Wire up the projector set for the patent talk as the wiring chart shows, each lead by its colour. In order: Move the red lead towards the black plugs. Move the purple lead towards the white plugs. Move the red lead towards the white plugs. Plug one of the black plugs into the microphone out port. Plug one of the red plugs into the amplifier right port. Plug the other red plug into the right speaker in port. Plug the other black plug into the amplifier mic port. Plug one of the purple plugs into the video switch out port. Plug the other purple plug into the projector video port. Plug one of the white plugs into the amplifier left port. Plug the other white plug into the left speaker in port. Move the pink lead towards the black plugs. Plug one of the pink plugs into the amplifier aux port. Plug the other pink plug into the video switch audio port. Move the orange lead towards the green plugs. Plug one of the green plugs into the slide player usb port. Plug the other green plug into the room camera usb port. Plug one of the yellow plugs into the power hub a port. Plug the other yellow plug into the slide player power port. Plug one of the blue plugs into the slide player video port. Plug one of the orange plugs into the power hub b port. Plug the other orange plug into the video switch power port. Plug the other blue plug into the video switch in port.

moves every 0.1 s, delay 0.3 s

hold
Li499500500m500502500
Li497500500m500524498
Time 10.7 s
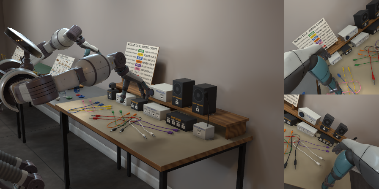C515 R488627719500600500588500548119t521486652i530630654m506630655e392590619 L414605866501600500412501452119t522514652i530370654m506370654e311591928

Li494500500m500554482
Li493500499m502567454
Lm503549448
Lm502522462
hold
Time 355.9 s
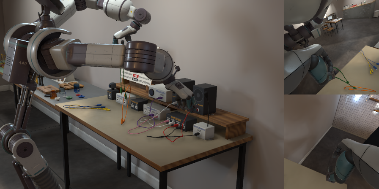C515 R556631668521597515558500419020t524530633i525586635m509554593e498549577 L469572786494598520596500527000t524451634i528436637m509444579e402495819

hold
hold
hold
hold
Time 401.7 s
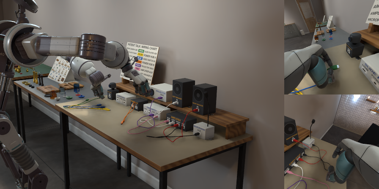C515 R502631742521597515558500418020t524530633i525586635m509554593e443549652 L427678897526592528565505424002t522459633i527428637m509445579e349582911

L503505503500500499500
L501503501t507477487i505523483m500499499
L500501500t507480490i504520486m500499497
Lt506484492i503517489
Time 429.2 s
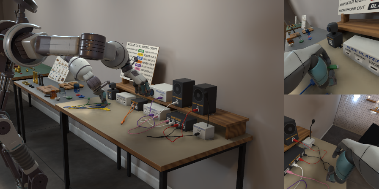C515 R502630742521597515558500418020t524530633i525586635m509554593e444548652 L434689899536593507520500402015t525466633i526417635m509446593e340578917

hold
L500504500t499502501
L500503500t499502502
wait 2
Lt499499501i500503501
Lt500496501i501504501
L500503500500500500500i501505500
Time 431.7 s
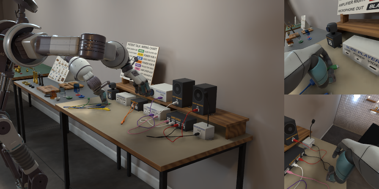C515 R502631742521597515558500418020t524530633i525586635m509554593e444549652 L435689899536593507520500402002t524459632i528428636m509446583e340578917

L499501500t504474486m500498499
L498496500
L497487499500498500500
L496475498500495500500t504476487i505525483m500500499
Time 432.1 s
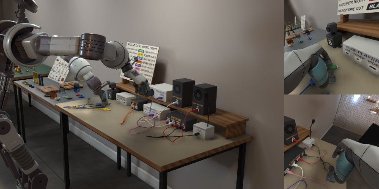C515 R502631742521597515558500418020t524530633i525586635m509554593e443549652 L435689899536593508520500402002t524459632i528428636m509446579e340578917

L496473495501487500500t504479489i504521486m500499498
L497480491502477501500t503483492i503518489m500499497
L499492487503469502500t503485493i504517490m500499498
L502498487503465502500t503482491i504519488m500501500
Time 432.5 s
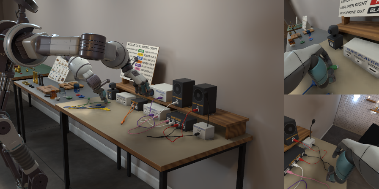C515 R502630743521597515558500418020t524530633i525586635m509554593e443548652 L433683898536593509525500403003t524459633i527428636m509444579e339575918

L504505491503467503500t503479489i505521486m500501502
L507510496503473502500t503476487i505523484e533517474
L508513500502482502500t504474485i506526482e528507479
L507512502501491501500e520499486
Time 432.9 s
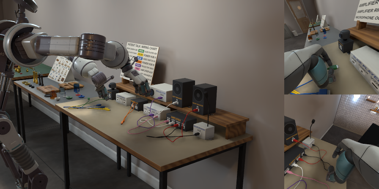C515 R502631742521597515558500418020t524530633i525586635m509554593e444549652 L433679895528593525562503421003t525460633i527428636m509444577e351582909

L504509502e511498493
L502505501t504477488i505523484
L501502501t503481490i504520487m500499498
Lt502485493i503516490m500499497
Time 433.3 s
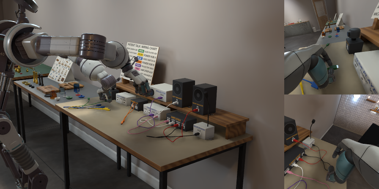C515 R502631742521597515558500418020t524530633i525586635m509554593e443549652 L435684895520592533577506437003t524459633i527428636m509444578e359584903

Lt502489495i502513492m500499498
Lm500500501
hold
hold
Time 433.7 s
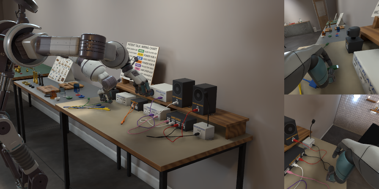C515 R502630742521597515558500418020t524530633i525586635m509554593e443549651 L436684896520592533577506437004t525460633i527428636m509443576e359584903

hold
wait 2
L501500501
L503500503500502500500
L506499506501504499500
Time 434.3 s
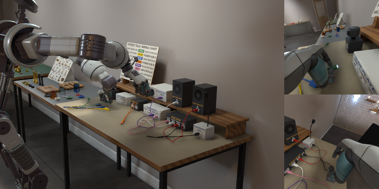C515 R502631742521597515558500418020t524530633i525586635m509554593e443549651 L436684896520592533577506437004t525460633i527428636m509443577e359584903

L509499508502507499500
L512499511502509499500
L515499513502509499500
L516499515502507499500
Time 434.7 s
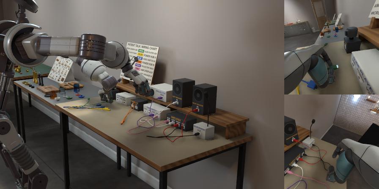C515 R502631742521597515558500418020t524530633i525586635m509554593e443549651 L438684898522592533574506433004t525460633i527428636m509443577e359583903

L517500514501505499500t502485494i503515491m500501501
L515500512t502486494
L513500510
L509499507
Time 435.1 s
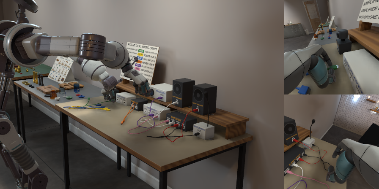C515 R502631742521597515558500418020t524530633i525586635m509554593e443549651 L444684903526591532567507426004t525460633i527428636m509443578e361581903

L506500505t502488495i503512492
hold
Lt502485494i503515491
L502500501t503483492i503518489
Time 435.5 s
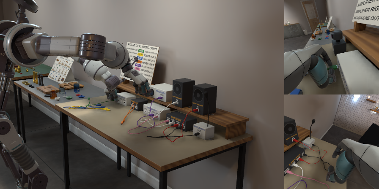C515 R502631742521597515558500418020t524530633i525586635m509554593e444549651 L448684906526591532566507426003t525460633i527428636m509444578e362581902

Lt503480490i504520487
Lt504477488i505522485
Lt504475486i505524483
Lt505474486i506525482
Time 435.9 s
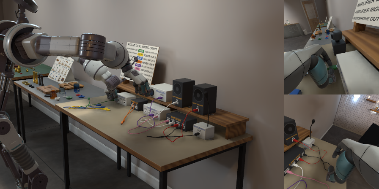C515 R502631742521597515558500418020t524530633i525586635m509554593e443549651 L448684906527591532566507425003t524460633i527428636m509444578e362581902

hold
hold
hold
hold
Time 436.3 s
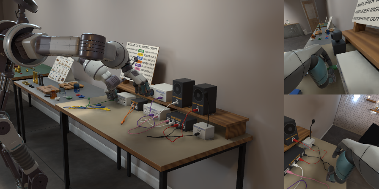C515 R502630742521597515558500418020t524530633i525586635m509554593e443549651 L448684906527591532566507425003t524460633i527428636m509444578e362581902

hold
hold
L502500501502500501500
L503500501504500503500
L504500501505500504500
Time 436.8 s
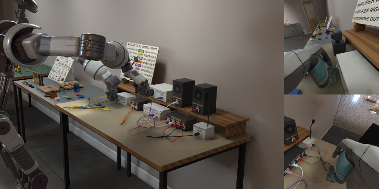C515 R502631742521597515558500418020t524530633i525586635m509554593e443549651 L448684906527591532566507425003t525460633i527428635m509444578e362581902

L504501502505500503500
L503501502502500501500
L502501503498500498500
L502500504494500496500
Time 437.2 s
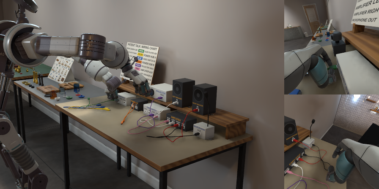C515 R502630742521597515558500418020t524530633i525586635m509554593e444549651 L448684906523590537566514426003t525460633i527428636m509444578e365582899

L502501504493500495500
L502500504492500495500
L503501503493500495500
hold
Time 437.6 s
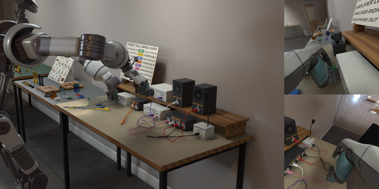C515 R502630742521597515558500418020t524530633i525586635m509554593e443549651 L449684906527591532566507425003t524460633i527428636m509444578e362581902

L503501501500500500500
L504500502504500503500
L504500502505500504500
L504500502504500503500
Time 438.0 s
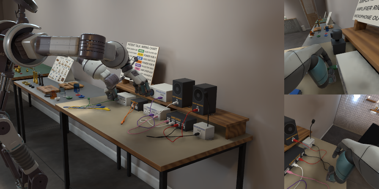C515 R502630742521597515558500418020t524530633i525586635m509554593e443549651 L449684906531591527566500425003t524460633i527428636m509444578e359581904

L503500502
hold
hold
hold
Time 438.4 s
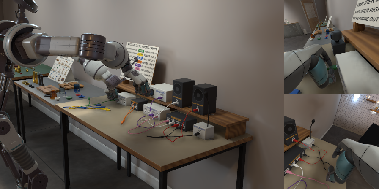C515 R502631742521597515558500418020t524530633i525586635m509554593e443549651 L449684906527591532566507425003t524460633i527428636m509444578e362581902

hold
L504501502503500502500
L505500503504500504500
L506500503
L505500504500500500500
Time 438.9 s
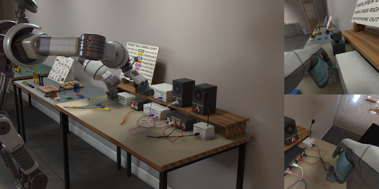C515 R502630742521597515558500418020t524530633i525586635m509554593e444549651 L449684906527591532566507425003t524460633i527428636m509444578e363581901

L505501505496500496500
L506501506493500494500
L506501506
L505501504499500500500
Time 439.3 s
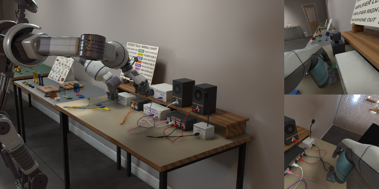C515 R502630742521597515558500418020t524530633i525586635m509554593e443549651 L449684907525590534566510425003t524460633i527428636m509444578e363581901

L505500503502500502500
L505500502503500502500
L503500501
L501500500501500501500
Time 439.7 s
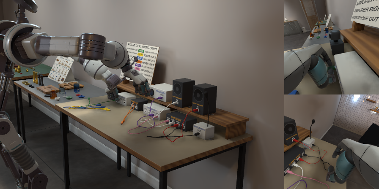C515 R502630742521597515558500418020t524530633i525586635m509554593e443549651 L450684907529591530566504425003t523460633i527428636m509444578e362581902

hold
L501501500
hold
hold
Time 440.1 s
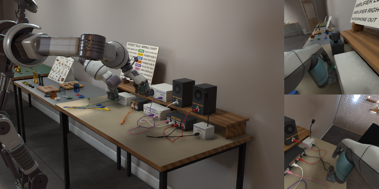C515 R502630742521597515558500418020t524530633i525586635m509554593e443549651 L450684907527591532566507425003t524460633i527428636m509444578e363581901

L502501501502500501500
L503500501505500504500
L504500501507500505500
L504500501507500505500
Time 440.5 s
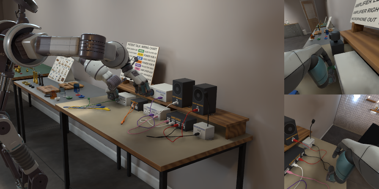C515 R502631742521597515558500418020t524530633i525586635m509554593e444549651 L450684907527591532566507425003t524460633i527428636m509444578e363581901

L503501502
L502501504498499499500
L502501505493499495500
L502500505490500493500
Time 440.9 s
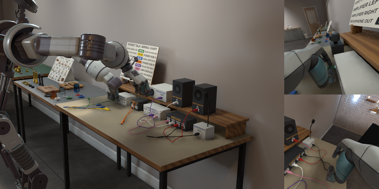C515 R502631742521597515558500418020t524530633i525586635m509554593e443549651 L450683907522589539565517426003t524459633i527428636m509444578e367582897

L502500504490500492500
L503500504490500493500
Lt508474486
L504500502500500500500
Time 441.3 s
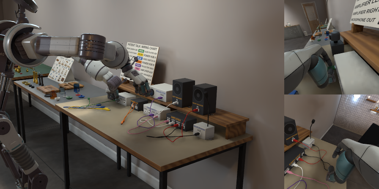C515 R502630742521597515558500418020t524530633i525586635m509554593e443549651 L450684908528591531566505425003t523459633i527428636m509444578e361581902

L505500501505500503500
L505500501506500505500
L505500502505500504500
L504500503503500502500
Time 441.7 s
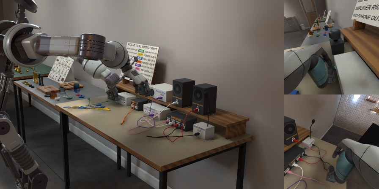C515 R502630742521597515558500418020t524530633i525586635m509554593e443549651 L450684908531591527566499425003t523459633i527428636m509444578e360581903

hold
hold
L501501501
hold
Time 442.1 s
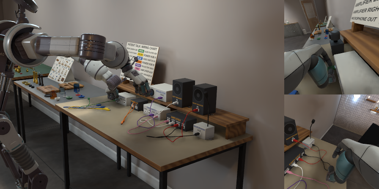C515 R502630742521597515558500418020t524530633i525586635m509554593e443549651 L450684907527591532566507425003t524459633i527428636m509444578e363581901

hold
L501501501
hold
L500500500
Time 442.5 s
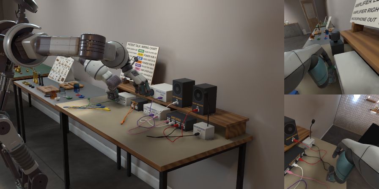C515 R502631742521597515558500418020t524530633i525586635m509554593e444549651 L450684907527591532566507425003t524459633i527428636m509444578e362581901

hold
hold
hold
L500500500500500500500
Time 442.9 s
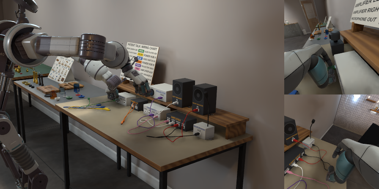C515 R502631742521597515558500418020t524530633i525586635m509554593e444549651 L450684907527591532566507425003t524460633i527428636m509444578e362581901

hold
hold
hold
Lt506475487i505523485
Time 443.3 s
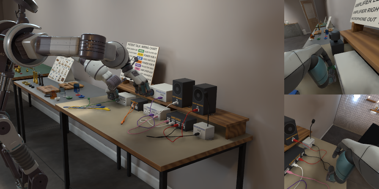C515 R502631742521597515558500418020t524530633i525586635m509554593e444549651 L450684907527591532565507425003t525460634i527428636m509444578e362581901

L501500502t502488495i502511494
L504500504500499500500t500501500i499500500
L504499505i500499500
hold
L501501501t500502500i500498500
Lt500503500i500497500
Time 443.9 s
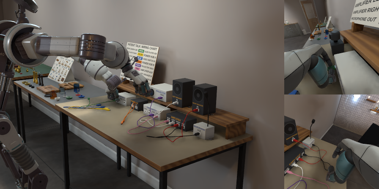C515 R502631742521597515558500418020t524530633i525586635m509554593e443549651 L451683908527591532566507425004t525460633i527428636m509444578e363581901

Lt500506500i499493500m500501502
Lt500504500m500501507
Lt499501500
Lt500498500m500500507
